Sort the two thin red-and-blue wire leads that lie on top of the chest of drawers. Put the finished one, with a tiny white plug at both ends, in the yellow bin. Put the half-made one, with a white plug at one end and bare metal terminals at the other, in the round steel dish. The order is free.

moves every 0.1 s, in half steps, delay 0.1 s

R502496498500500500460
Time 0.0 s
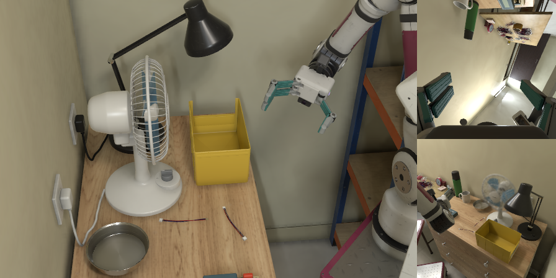C540 R540688491454507412587524456120e595612502

R500500498504500498460
R496506498510502497460
R491512495519502496460
R489518495527502495460
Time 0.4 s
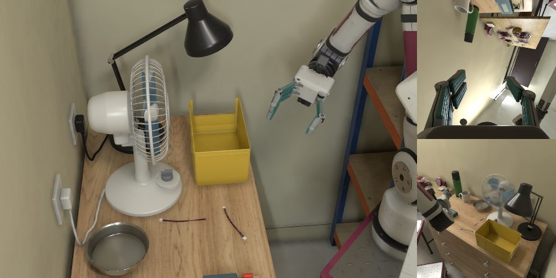C540 R539689491453512413587525457071e595611500

R485524494533502494500
R485528494537504492500
R483528494539504491500
R482528496539504491500
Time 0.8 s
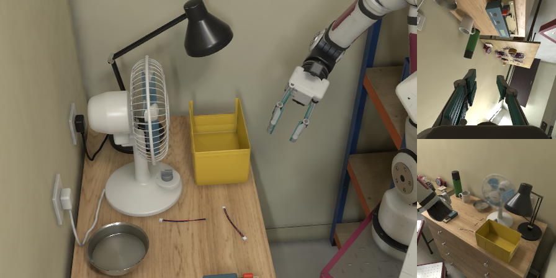C540 R535695490453536419588531463040e596608492

R482530496539502493500
R482532498539502493500
R482532498539502493500
R482532500539502493500
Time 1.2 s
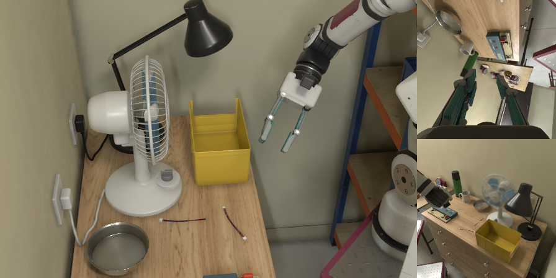C540 R531703490455560434589535471040e598605481

R482534502539502493500
R482536502539502491500
R479538504539500491500
R477542507539498491500
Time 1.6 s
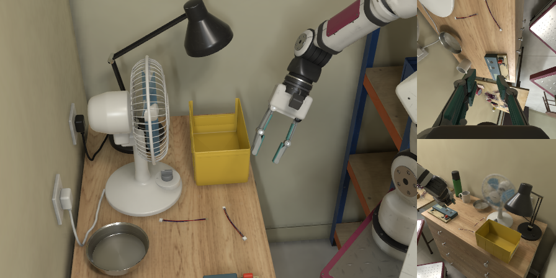C540 R526711490459579455591536481040e599604473

R477548509539498493500
R477550511539498493500
R474558519539496491500
R471566525540494489500
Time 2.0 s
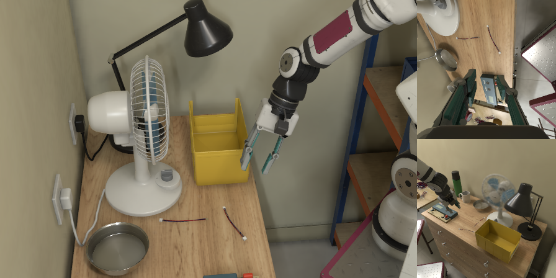C540 R521722493466591479594534493040e597604473

R466574532536490488500
R461582538531488490500
R461588542524486487500
R465590544516486484500
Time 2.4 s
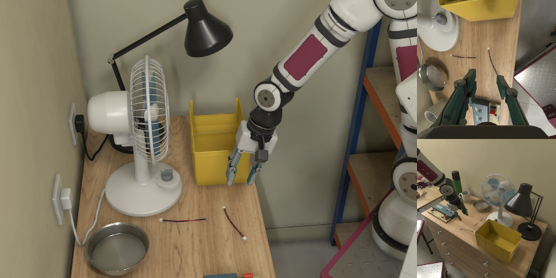C540 R513740500474597499596526508040e582608483

R468586547511486479500
R473578543505486476500
R480566534501488478500
R489548521498492482500
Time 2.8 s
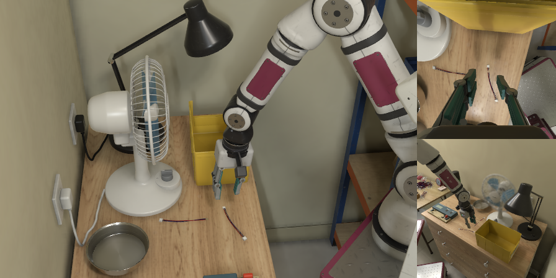C540 R505758509490599502598510520040e558621491

R497532512498494486500
R501522506499496490500
R502512502499498494500
hold
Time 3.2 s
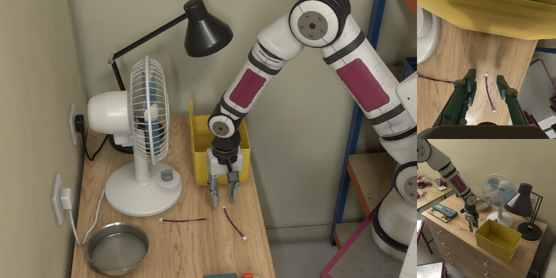C540 R504766511500600500597500524040e549629494

R502498498
hold
hold
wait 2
R504492500
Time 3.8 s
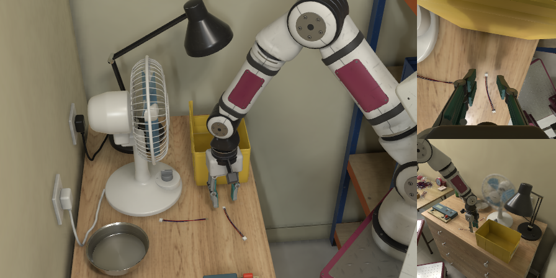C540 R504766511500600500597500524040e548629495

hold
R502496498
hold
hold
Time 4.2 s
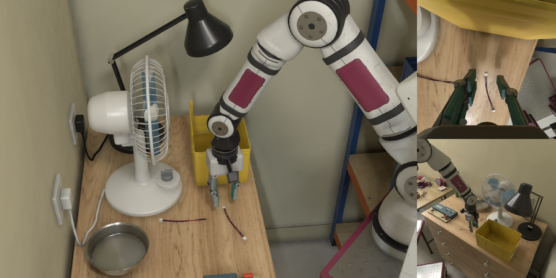C540 R504766511500600500597500524040e549629495

R502512496500498500486
R501530492
R501532490500498500500
R501524494
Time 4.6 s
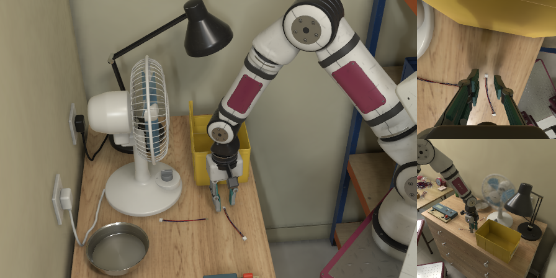C540 R504770510500600500597500525026e546631495

R502518498
R502512498
hold
R502506498
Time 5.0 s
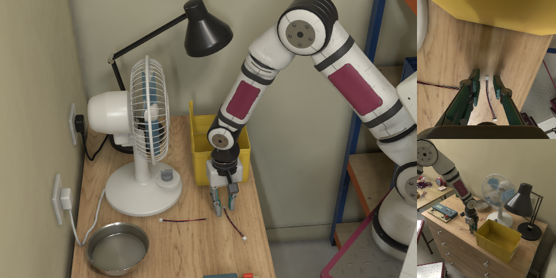C540 R504773509500600500597500526026e544634496

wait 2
R502506498500500500490
R502506498500500500490
R502506498502500500490
R502504498502500500483
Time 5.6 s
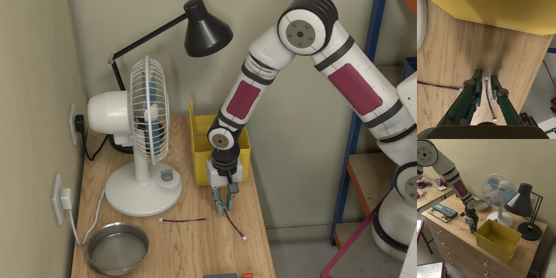C540 R504774509500600500597500526016e544634496

hold
hold
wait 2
R504498500
R504490500
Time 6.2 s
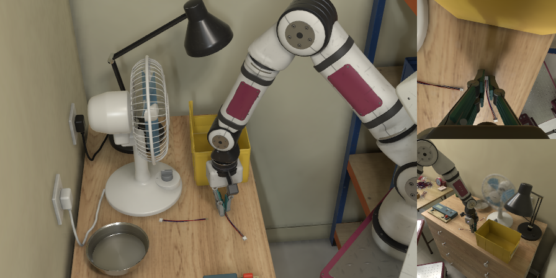C540 R504774509499600500597501526006e543634495

R504478500
R504464500
R502460500
R502464500
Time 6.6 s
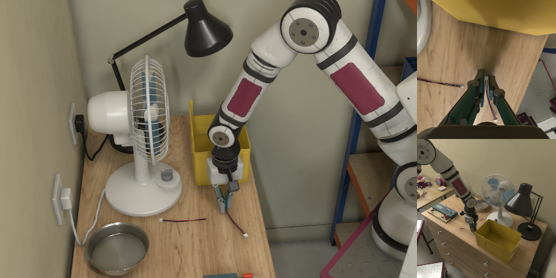C540 R505770509500600501597500526006e546631494

R500474500
hold
R502494500
hold
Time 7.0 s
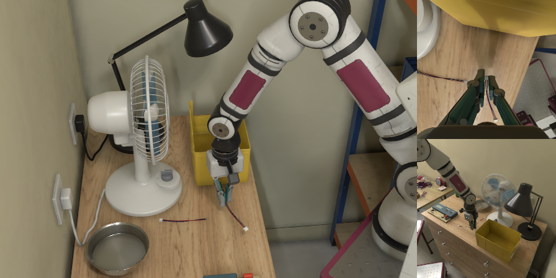C540 R504765509500600500597500526006e549628493

hold
R505480507502500504500
R508460515505502509500
R515436526509504513500
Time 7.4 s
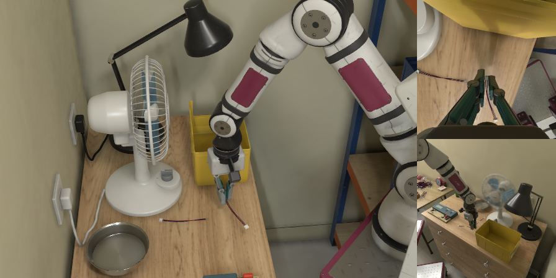C540 R505763510498600501597502525006e550627493

R520420537512506518500
R521410547512506518500
R522408555512506518500
R518418569510506515500
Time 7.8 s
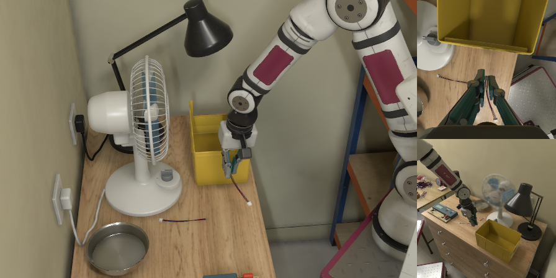C540 R508745519485598510597512522006e564617489

R514434582509506513500
R511448594509508511500
R510458600509508509500
R508470604509506509500
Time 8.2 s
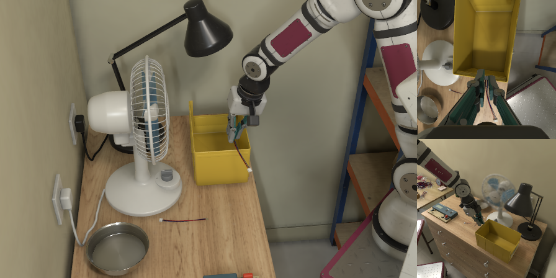C540 R511733535477596517596520519006e576612489

R506480605509506509500
R501500595507506509500
R494520582507506509500
R480550554505508507500
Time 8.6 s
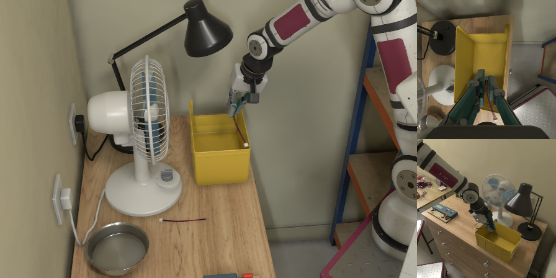C540 R511731560472593523596525515007e577614498

R466576530502508504500
R455588509498506502500
R452590498494506501500
R454586495490504499500
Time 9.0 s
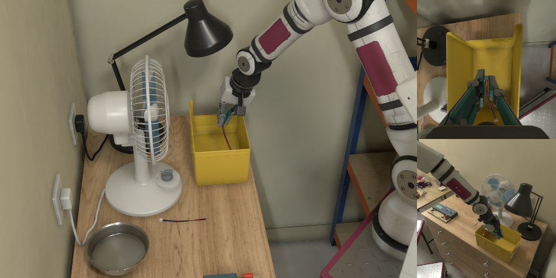C540 R503748566471593524596527509006e567624509

R464576496488504499500
R476562497488504499500
R488546499488502499500
R496530500490500499500
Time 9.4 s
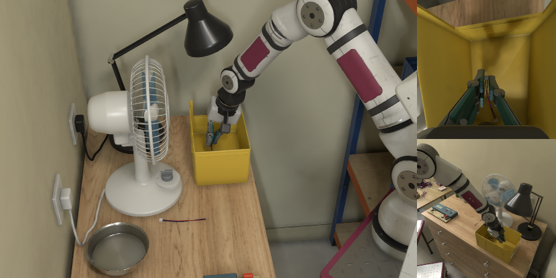C540 R497764566473595517596526504006e557637517

R498520498492500499500
R502508498
R502500498498500500519
hold
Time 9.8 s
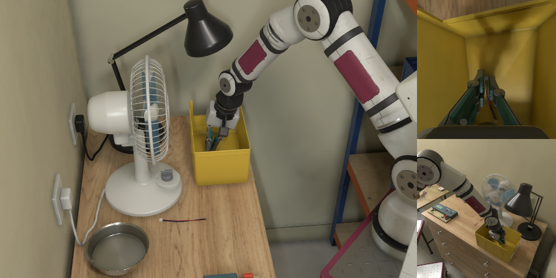C540 R496768566474596512597526503007e556641522

hold
hold
hold
hold
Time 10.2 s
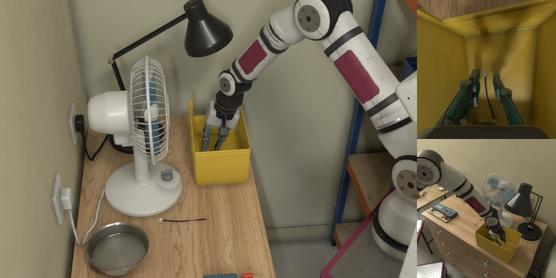C540 R496768565474596512597526503026e556641522

R502478496508494501500
R505458491514488502500
R511436471518480500500
R517422456521474496500
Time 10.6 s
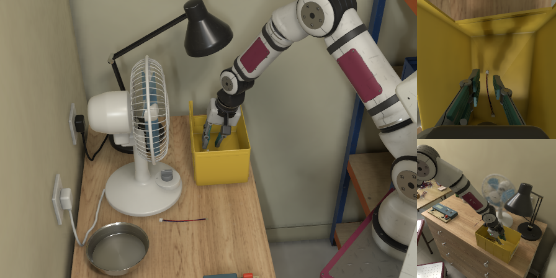C540 R497763564473595517596526511026e557638519

R515412441519466494500
R512408435515458492500
R508414432513454489500
R501422422512448487514e546454449
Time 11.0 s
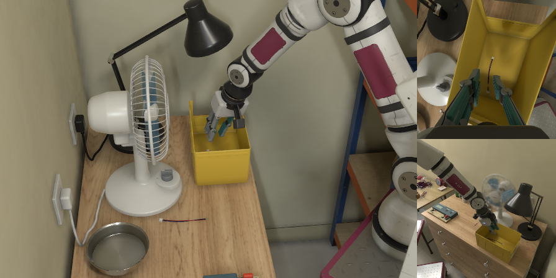C540 R500744551471593522590519540026e564623504

R493446407510446485500e535466456
R492472398510444485500
R488502396508442485500
R486524398508442485500
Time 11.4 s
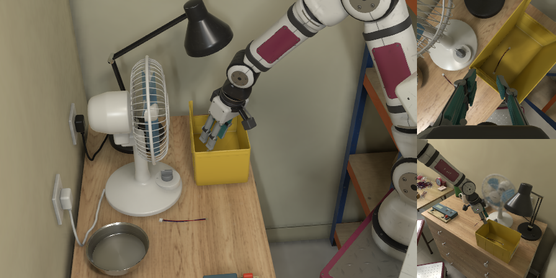C540 R498735531472594518567506574040e571615493

R483548407506444483500
R482564417504444480500
R482574429500446480500
R481572437497448477500
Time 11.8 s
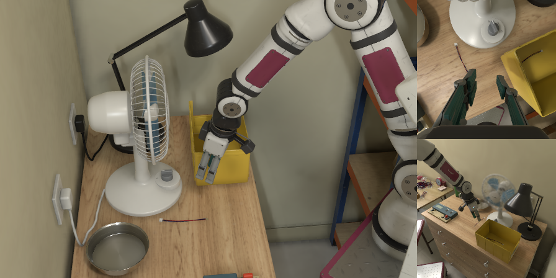C540 R494747511479597511530495595040e563618491

R484564450495454477500
R488552462494462479500
R493538477494472483500
R495528487495482487500
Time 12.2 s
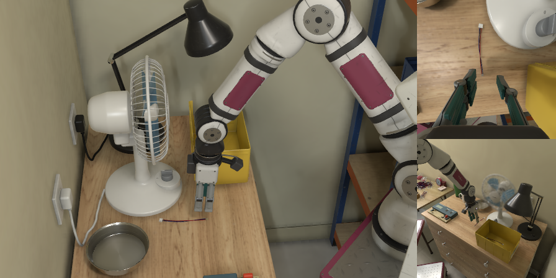C540 R491761501493600503497497600040e550629497

R501518494497488492500
R502512496497490494500
hold
hold
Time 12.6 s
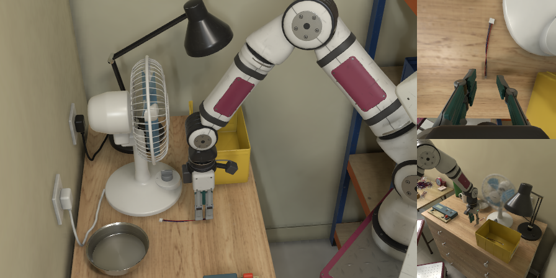C540 R490766500500600500487500599040e546634501

R502496500500500500500
hold
R502500500500500500486
R502514498500502500500
R502528496
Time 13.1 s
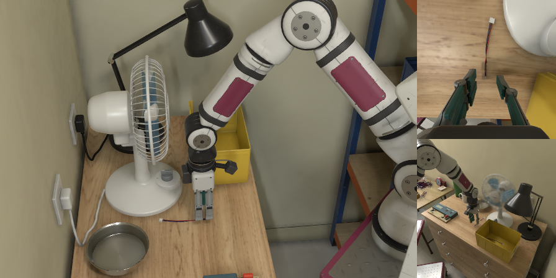C540 R490766500500600500487500599035e545635501

R502530496500502500500
R502524496
R502518498
R504510500
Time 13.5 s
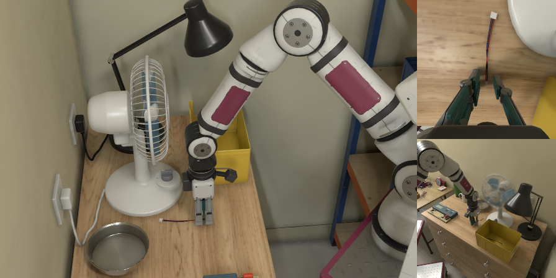C540 R491773500500600500489500599026e542639501

R502506500
hold
hold
R502506500502500500474
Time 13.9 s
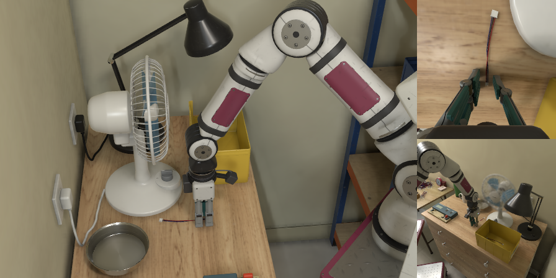C540 R491773499500600499489501599026e541639502

hold
hold
hold
hold
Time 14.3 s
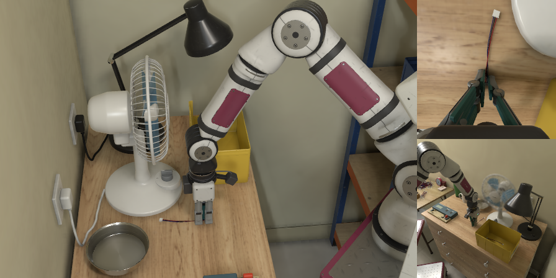C540 R491774499500600499488501599005e541639501

hold
R504498502
R504490502
R502478500
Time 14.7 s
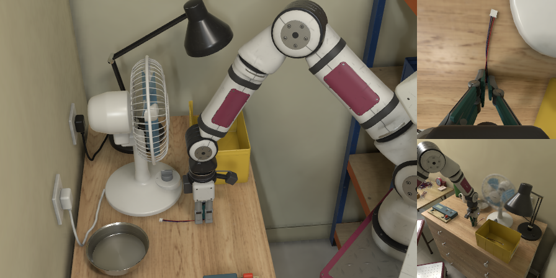C540 R491774500500600500489500599004e541639501

R500462498
R502458498
R504464500
R502474500
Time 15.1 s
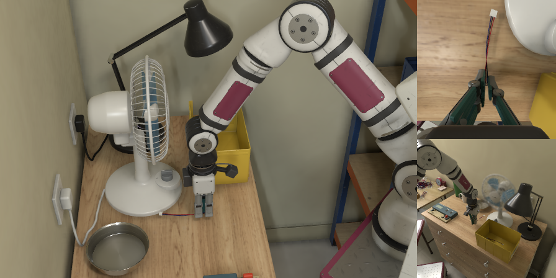C540 R491767500500600500489500599004e544635500

hold
hold
hold
R497492494502494504500
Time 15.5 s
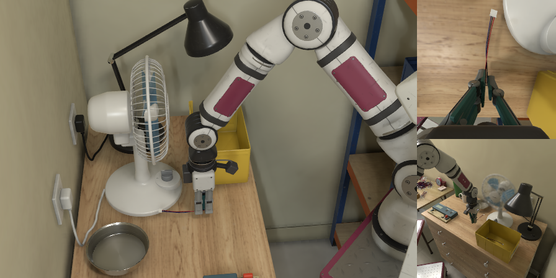C540 R491765500500600500489500599004e546634500

R489488487503484510500
R481482476504472517500
R472480468506462521500
R464478464510454521500
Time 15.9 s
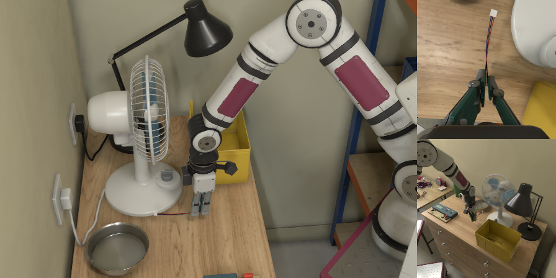C540 R488763496491600502474496596004e547632498

R459480459514450522500
R453484454514448520500
R447486453516444516500
R441488453519442512500
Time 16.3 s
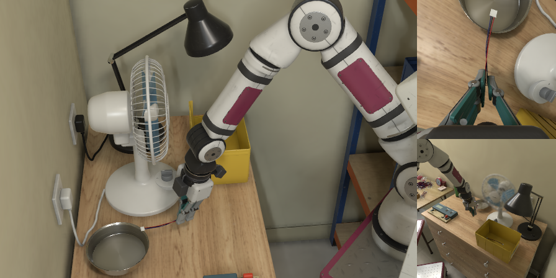C540 R478760487475597504441481579004e547629491

R439486451519442510500
R437488450521442507500
R435488454524442505500
R432488460524442503500e470530500
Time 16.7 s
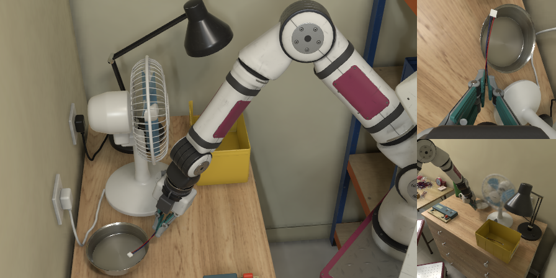C540 R464758476467594506415468542004e541632486

R431488468524442501500
R425488483527442497500
R424486497527442495500
R429486520525442495500
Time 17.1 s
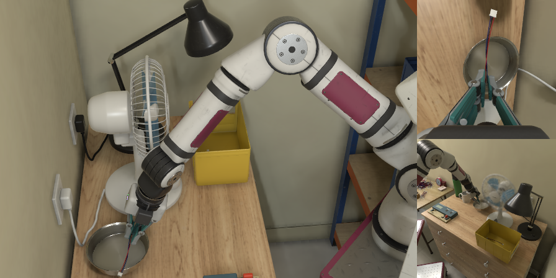C540 R448757470465593508406465495004e534640487

R437488539523444497500
R452498547520448498500
R469508545520452500500
R484516532516460502500
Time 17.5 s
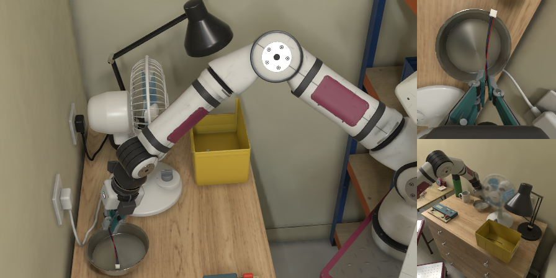C540 R435756478464593509416472453004e529651495

R496520514512472501500
R504518504508480503500
R506516497506486503500
R506508499
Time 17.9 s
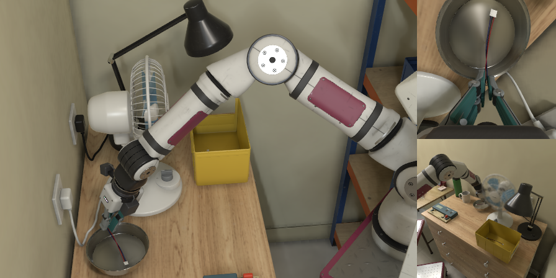C540 R434761481461591509428476435004e528655498

hold
hold
hold
R505496495
R505496491
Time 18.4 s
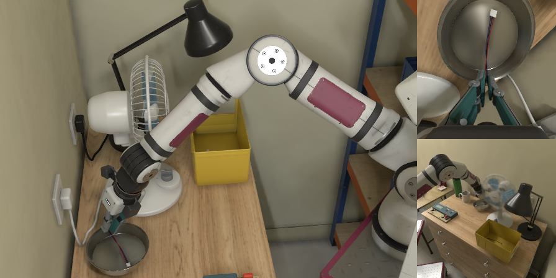C540 R434762481460591509430476433004e528655498

hold
R502496498500500500520
hold
hold
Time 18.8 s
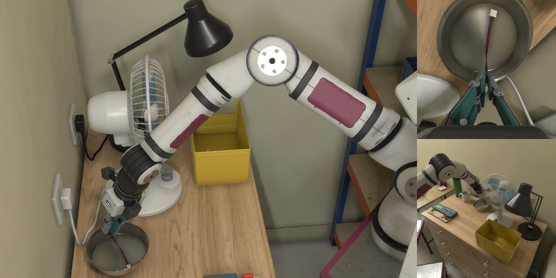C540 R435762480460591509430476433007e528654497

hold
R502492500
R502478498
R505458495500498500540
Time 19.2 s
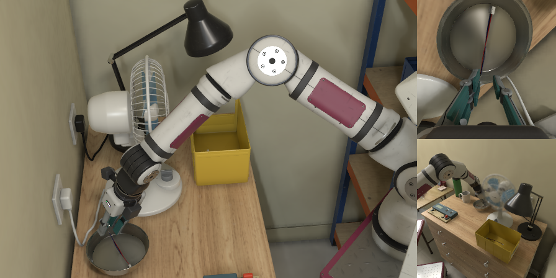C540 R435762480460591509430476433026e528654497

R508438483496498498540
R512424469492498499540e525470511
R524426454490498499532e529464507
R533436445490498499500e529460497
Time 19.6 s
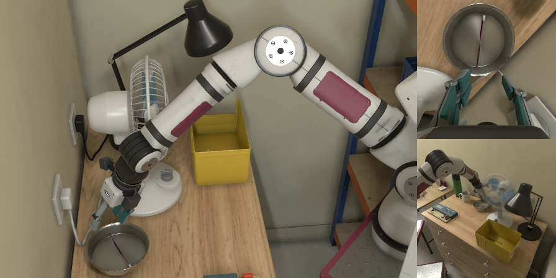C540 R436750476461592506430474433069e532649498

R530450449e523464489
R525464463496500500500e517476494
R514480480496500500500e510488499
hold
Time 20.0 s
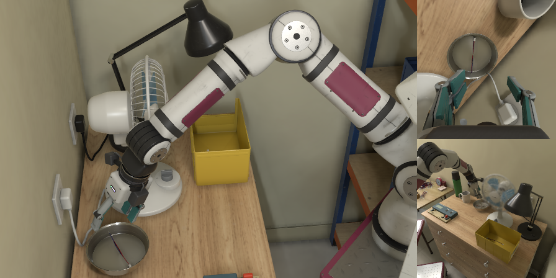C540 R442740466461592501430472434080e537641497

hold
hold
hold
hold
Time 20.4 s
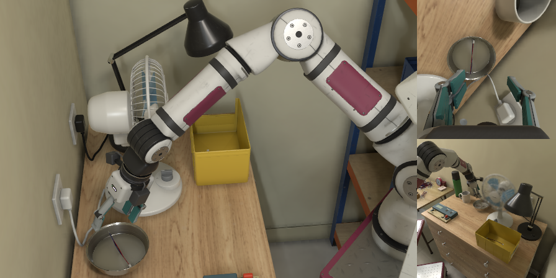C540 R442739465461592500431471434080e538641497

hold
hold
hold
hold
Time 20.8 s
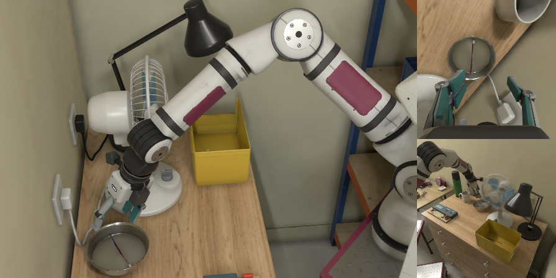C540 R442739465461592500431471434080e538641497

hold
